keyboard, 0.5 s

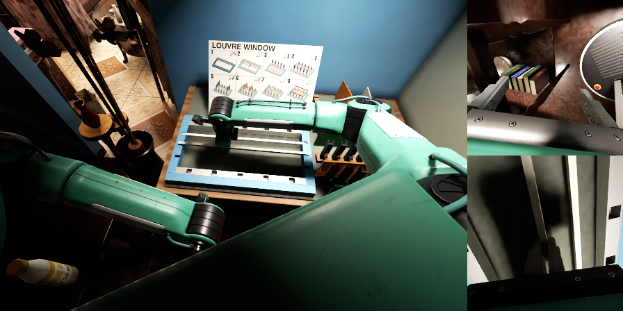R -28 662 491, 2 99 14, 10 -14 98, 10. L -158 622 124, -48 87 -3, 82 44 -36, 110. Base. Head -24 56. Camera 713, 0 83 56, 100 0 0

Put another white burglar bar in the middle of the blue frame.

R> a1 f3 s3 k7 x10
